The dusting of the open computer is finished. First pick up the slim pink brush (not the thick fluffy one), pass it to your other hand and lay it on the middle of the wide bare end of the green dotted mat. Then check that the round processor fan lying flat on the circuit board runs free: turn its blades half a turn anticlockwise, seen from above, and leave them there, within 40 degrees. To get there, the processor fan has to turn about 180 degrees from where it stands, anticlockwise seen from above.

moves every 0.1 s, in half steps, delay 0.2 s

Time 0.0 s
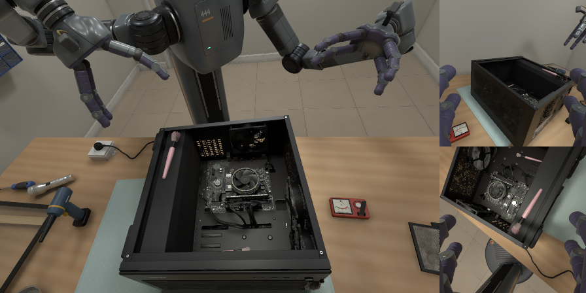C549 R438569352540590485415530456151t522413676i522587676m478587676r478413676e344555430 L570585373428507431431484570151t522588676i522412676m478412676r478588676e570641491

hold
R500494500 L500494500
R500480500e500482500 L500480500e500482500
R500464500e500464500 L500464500e500464500
R499456502e500456500 L499456502e500456500
R499456502e500458500 L499456502e502458501
R500462500e499460502 L500462500e499460502
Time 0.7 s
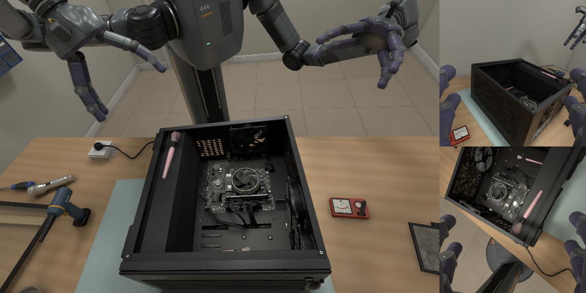C549 R438562352540591485415530456151t522413676i522587676m478587676r478413676e344549429 L570578373428507431431484570151t522588676i522412676m478412676r478588676e570635491

R500478500e500470504 L500478500e496472502
hold
hold
hold
hold
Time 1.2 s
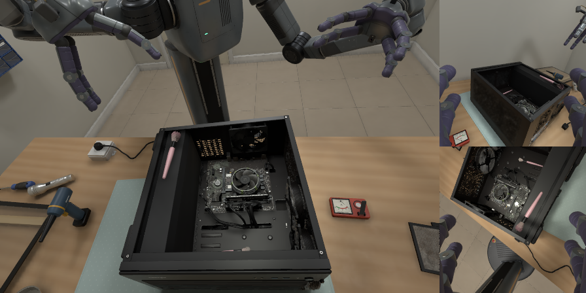C549 R438557352540591485415530456151t522413676i522587676m478587676r478413676e344543430 L570573373428507431431484570151t522588676i522412676m478412676r478588676e570629491

hold
hold
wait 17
R509512489498494503500t500507500i500493500m500493500r500507500 L507510504503500492500
R516524477495488508500t500512500i500488500m500488500r500512500 L515522509507502485500
R522534469494484510500t500511500i500489500m500489500r500511500 L520530513510502480500
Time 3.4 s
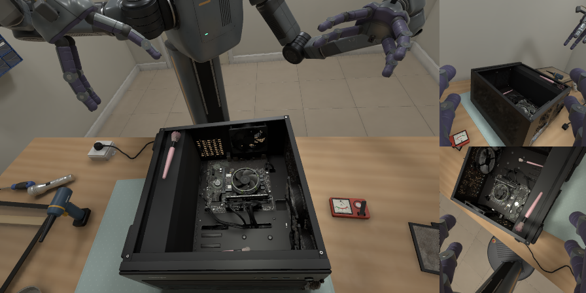C549 R438558351539591485416529454151t522414676i522586676m478586676r478414676e344543428 L570573373428509431430485570151t522588676i522412676m478412676r478588676e571629492

R527540465493482512500t500508499i500489499m500489499r500511499 L522536514509502477500
R529544461492478514500t500506500i500489500m500489500r500511500 L524538515510502473500
R530548460491476515500t500505500i500489500m500489500r500511500 L524540518512502472500
R531550458489476514500t500506500i500488500m500488500r500512500 L524540518512502472500
R532550456489476514500t500507500i500489500m500489500r500511500 L524542518513502471500
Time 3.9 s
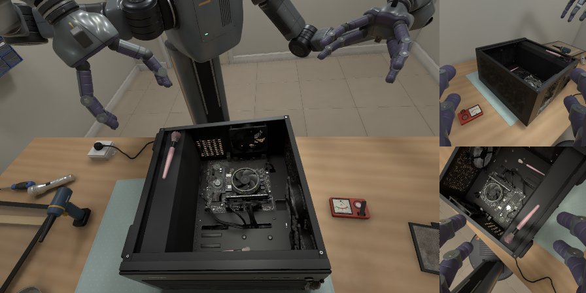C549 R445570341530594485424515437118t522429676i522567676m478567676r478433676e346541413 L577584378432532434429495570151t522588676i522412676m478412676r478588676e579623497

R531548458489476514500t500508500i500489500m500489500r500511500 L524542518512502470500
R531548458488478516500t500509500i500488500m500488500r500512500 L526542519512502470500e522480518
R531550458488478516500t500509500i500488499m500488499r500512499 L524542518513502471500
R531550458491476515500t500509500i500495500m500495500r500505500 L523542516512502472500
R531550458491476515500t500509500i500495498m500495498r500505498 L524542518512502472500
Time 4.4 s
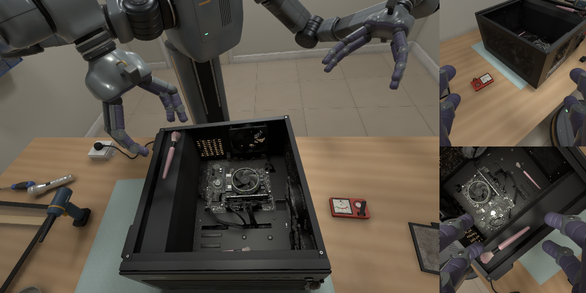C549 R454584329520596482439497420088t522442676i522549676m478549676r478451676e353542395 L584597383443557441431506572151t522588676i522412676m478412676r478588676e586617503

R531550458489476514500t500509500i500497498m500497498r500503498 L524542518513502471500
R531550458489476514500t500501500i500497500m500497500r500503500 L524542518512502470500
R531550458491476515500t500506500i500490498m500490498r500510498 L524542518512504470500
R531550458489476517500t500503499i500500499m500500499r500500499 L523544516513504471500e514484516
R531552458488476516500t500504499i500496499m500496499r500504499 L523544516512502472500e509486515
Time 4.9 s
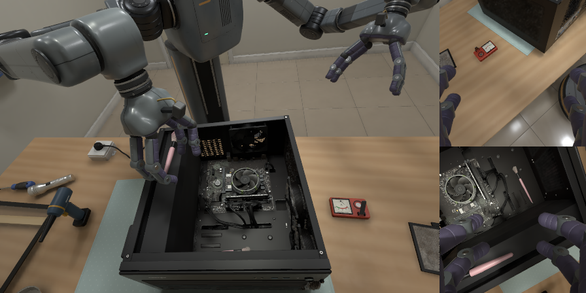C549 R462599316511597477462483409073t522451676i522543674m478543674r478457674e362550379 L591610388461577450436517575151t522588676i522412676m478412676r478588676e592611510

R531558458489478514500t500508499i500492498m500492498r500508498 L523544516512502472500e510486518
R531564458490478513500t500501498i500503500m500503500r500497500 L524542518512502470500
R530568460490480513500t500500498 L522544518512502470500
R525572464493482512500 L523544516512502472500
R522576469494486510500 L521542515512502472500
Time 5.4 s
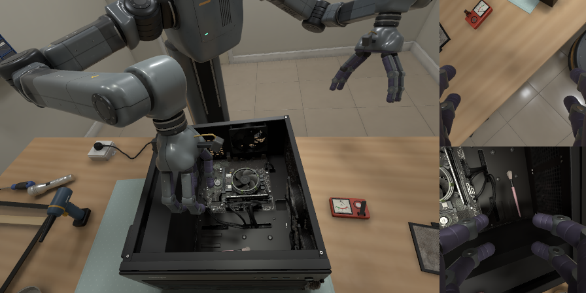C549 R471616304503595470485471406064t522457674i522540673m478540673r478460673e373559368 L599623393484590460443525579151t522588676i522412676m478412676r478588676e594607515

R521576470494488506500 L521540515511500474500
R516572477495492504500 L517536515509500477500e503494511
R513566482495494504500e519514488 L514530511508502479500e500498507
R509558485 L513524510506502483500
R507544488499498502500 L511518509506500487500
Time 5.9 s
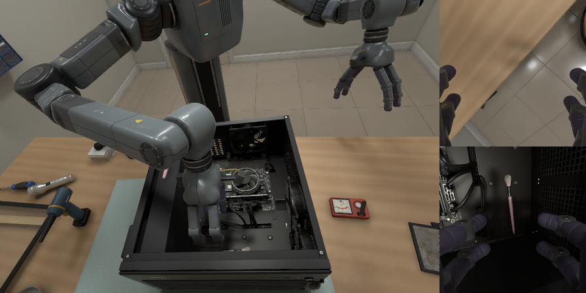C549 R476636297499594466498466406068t522456673i522543673m478543673r478457673e380566363 L605634397505595470451529582151t522588676i522412676m478412676r478588676e596604518

R502526497 L504510505
L502502501501500498500
R500500500
hold
Rt500503495i500496493m500496493r500504493 Lt500496500i500504500m500504500r500496500
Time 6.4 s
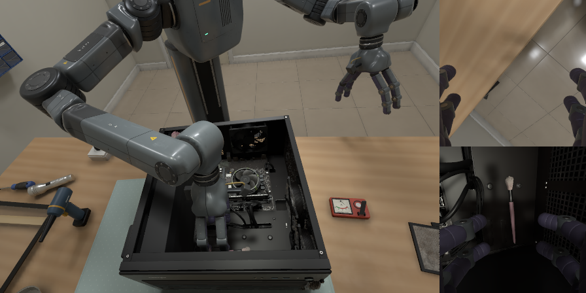C549 R477643295499594466499466406068t522456673i522543673m478543673r478457673e382568362 L607637398511595472453530583151t522588676i522412676m478412676r478588676e596603519

R499506497t500508489i500488483m500488483r500512483 Lt500488500i500512500m500512500r500488500
R500514493t500512484 Lt500488500i500512500m500512500r500488500
R501520491t500511488i500490490m500490490r500510490 Lt500490500i500511500m500511500r500489500
R501520491i500491497m500491497r500509497 Lt500494500i500511500m500511500r500489500
R501522491t500503498i500488499m500488499r500512499 Lt500495500i500511500m500511500r500489500
R499524490501498498500t500502499i500489499m500489499r500511499 Lt500495500i500511500m500511500r500489500
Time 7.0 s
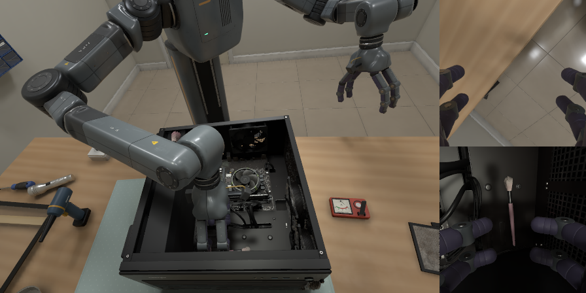C549 R477646293499594466499466406041t522470657i522530657m478530657r478470657e383569361 L607637398511595472453530583128t522574676i522427676m478427676r478573676e596603519

R499526490t500505500i500495500m500495500r500505500 Lt500493500i500511500m500511500r500489500
R500526488t500507500i500497500m500497500r500503500 Lt500492500i500511500m500511500r500489500
R502524489500500500500t500505500 Lt500492500i500511500m500511500r500489500
R502524489t500504500 Lt500492500i500512500m500512500r500488500
R501522491t500505500 L500500500t500491499i500511497m500511497r500489497
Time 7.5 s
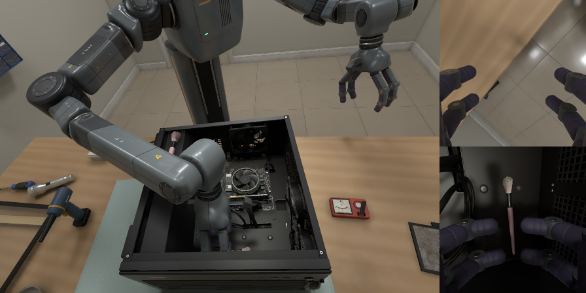C549 R477652291500594467499467406025t522475656i522519656m478519656r478481656e385571361 L607637398511595472453530583104t522565676i522442676m478442676r478558676e596603519

R499520490500500500500t500501499i500498499m500498499r500502499 Lt500491500i500505500m500505500r500495500
R500518493t500503498i500494498m500494498r500506498 Lt500491500i500503498m500503498r500497498
R500518496t500501499i500499499m500499499r500501499 Lt500490498i500501499m500501499r500499499
R500516496500500500500t500503500i500497499m500497499r500503499 Lt500496499i500510497m500510497r500490497
R500514496t500501501i500503501m500503501r500497501 Lt500498500i500500499m500500499r500500499
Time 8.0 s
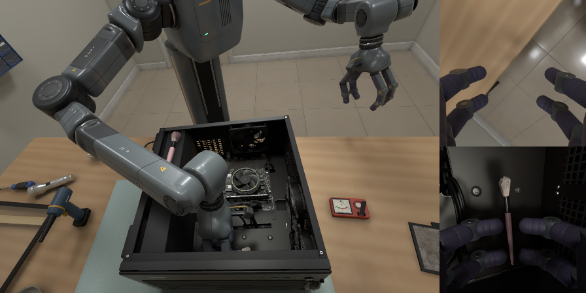C549 R478659288500594467499467406015t522481655i522515655m478515655r478485655e387574360 L607637398511595472453530583076t522550676i522455675m478455675r478545675e596603519

R499514497t500501501 Lt500498499i500499500m500499500r500501500
R500512500
R500510500
R500508500502500501500t500500501
R501508503506500499500
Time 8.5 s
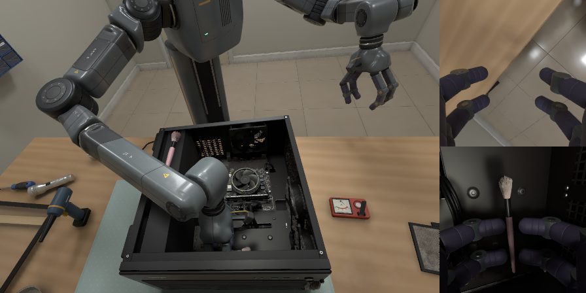C549 R478663287500594467499467406015t522483656i522517655m478517656r478483655e388575360 L607637398511595472453530583068t522544674i522457673m478457673r478543673e596603519

R501508506510500499500
R499510509514500500500
R499510509516500501500r500499501
R499510509516500501500
R499508509514500500500t500499500r500498501
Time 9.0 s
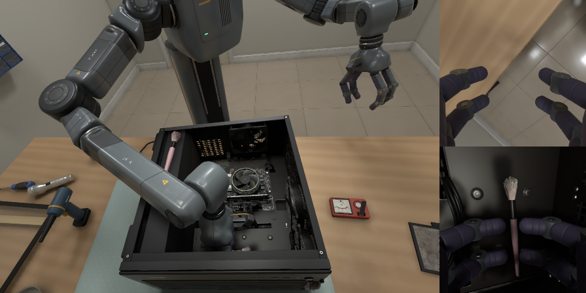C549 R478665289500597476499476403015t522483656i522517656m478517656r478484655e390577359 L607637398511595472453530583068t522544674i522457673m478457673r478543673e596603519

R500506507514500500500r500498501
R500506507513500501500t500497501
Rr500497502
R501504503503500499500
hold
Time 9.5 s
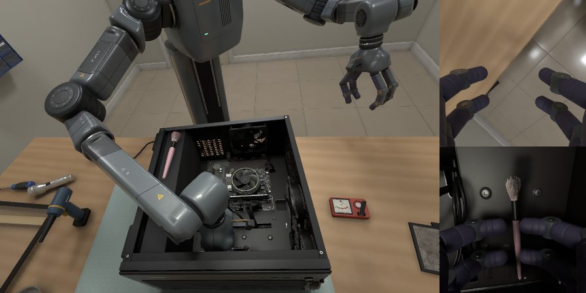C549 R478666291500599489499489401014t522484655i522517656m478518656r478484655e393578358 L607637398511595472453530583068t522544674i522457673m478457673r478543673e596603519

Rt500497501r500497502
Rt500503501i500496500r500502501
Rt500504501r500504501
R499506502i500495501
Rt500504500i500495500r500504500
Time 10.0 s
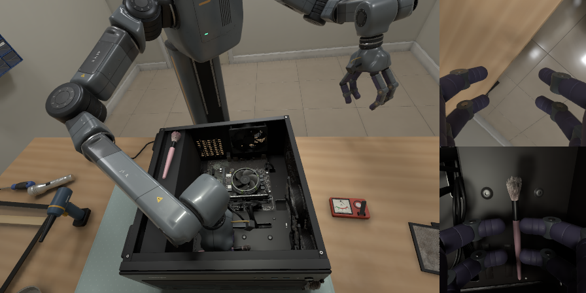C549 R478666291500599490499490401013t522484655i522516656m478518656r478484655e393578358 L607637398511595472453530583068t522544674i522457673m478457673r478543673e596603519

Ri500495500r500504500
Rt500503501i500495500r500504501
Rt500497501i500500499r500504501
Rr500504501
R500506500i500501499r500505500
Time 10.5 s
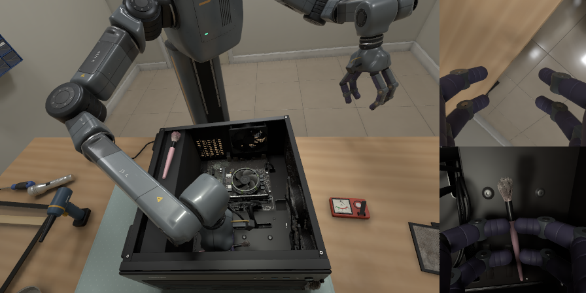C549 R478666291500599490499490401003t522489656i522511657m478518656r478491655e393578358 L607637398511595472453530583068t522544674i522457673m478457673r478543673e596603519

Rr500505500
hold
Rt500501500i500497499m500497499r500501499
Rt500503500i500495498m500494498r500503498
R500502500
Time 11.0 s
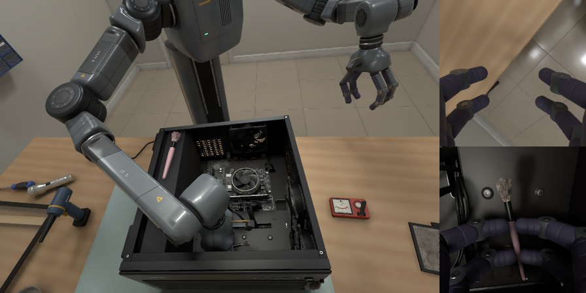C549 R478666291500599490499490401006t522487655i522512656m478518656r478496656e393578358 L607637398511595472453530583068t522544674i522457673m478457673r478543673e596603519

R501496503497500501500
R500488504t500502499i500495498m500495498
R500474504494500501500m500495498r500505497
R500462504493500500500
R500462507493500500500
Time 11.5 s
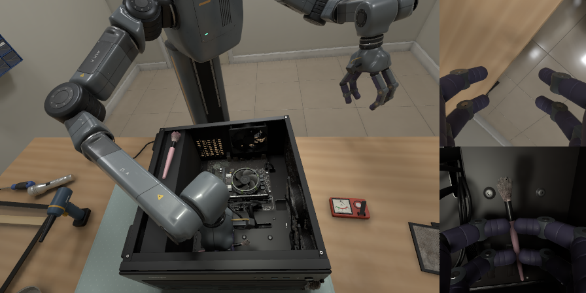C549 R478664292500599488499488401003t522489655i522511656m478516656r478495656e392577358 L607637398511595472453530583068t522544674i522457673m478457673r478543673e596603519

R500468507493500500500
R501482503
hold
hold
hold
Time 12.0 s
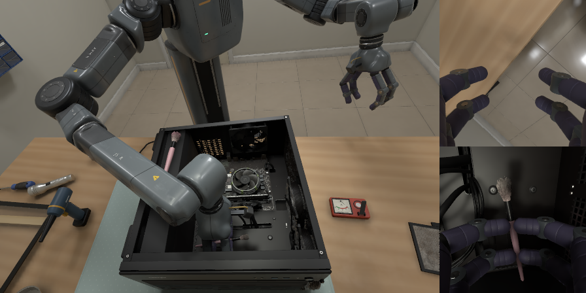C549 R478656293500598482499482402003t522489655i522511656m478516656r478495656e389574359 L607637398511595472453530583068t522544674i522457673m478457673r478543673e596603519

R500484504497498501500 Lt500497495i500504493m500504493r500496493
R502464508496496500500 Lt500492489i500511483m500511483r500489483
R501448510493494500500 Lt500489483i500511484m500511484r500489484
R502440513491492499500 Lt500490487i500510489m500510489r500490489
R508428517491490499500 Lt500494493i500508497m500508497r500492497
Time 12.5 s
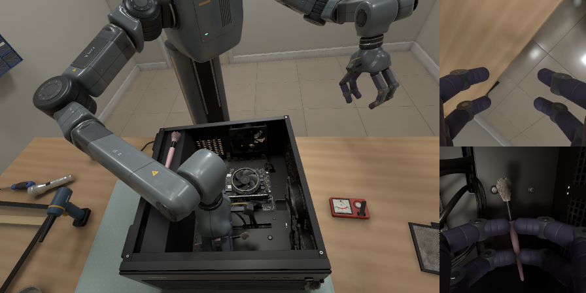C549 R478653293500598481501481402003t522489655i522511656m478516656r478495656e387573359 L607637398511595472453530583058t522540669i522462666m478462666r478538666e596603519

R514422523491490499500 Lt500497498i500506499m500506499r500494499
R532422532494490501500 Lt500497500i500504500m500504500r500496500
R550428541499492502500 Lt500495500
R568438547502492501500 Lt500500501i500506498m500506498r500494498
R573444550506494501500 Lt500497500i500501500m500501500r500499500
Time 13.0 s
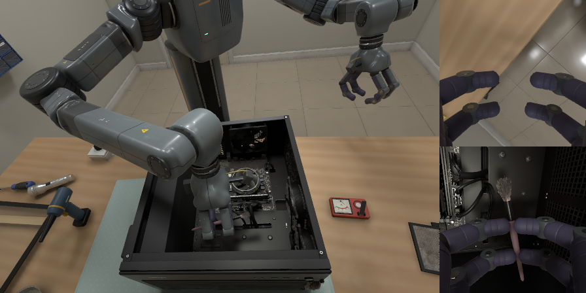C549 R483631300503596473510472404003t522489655i522511656m478516656r478495656e385567360 L606637398511595472453530583034t522528656i522475656m478475656r478525656e596603519

R573446550506494501500 Lt500498499i500504499m500504499r500496499
R573446550506494501500 Lt500498499i500498501m500498501r500502501
R573448550506494501500e565498472
R573448550504492500500
R573446550504492500500
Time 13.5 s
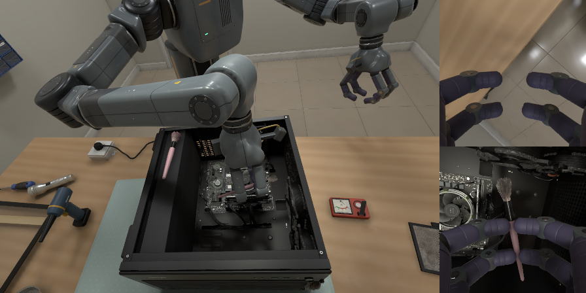C549 R501616313503597477516476404003t522489655i522511656m478516656r478495656e397569354 L607637398511595472453530583027t522525656i522478655m478478655r478522655e596603519

R573446550506494501500 Li500499500m500499500r500501500
R573448550506494501500
R572448551504494500500e575476485
R572448551504494500500e567450487
R573448553504492500500e565434491
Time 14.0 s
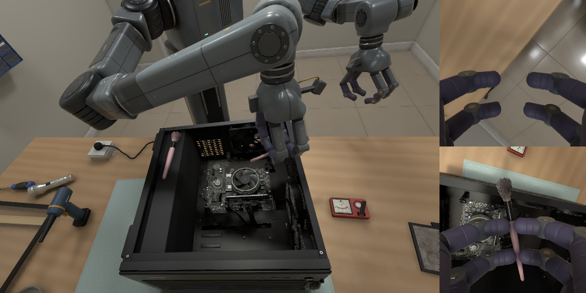C549 R524600328504598482523482404003t522489655i522511656m478516656r478495656e422566347 L607637398511595472453530583030t522525656i522476656m478476656r478524656e596603519

R574452551504492500500e570440494
R576458552506492499500e572448502
R581470555507492500500e576462507
R583484556507492500500e580474512
R578512556504490500500e576498514
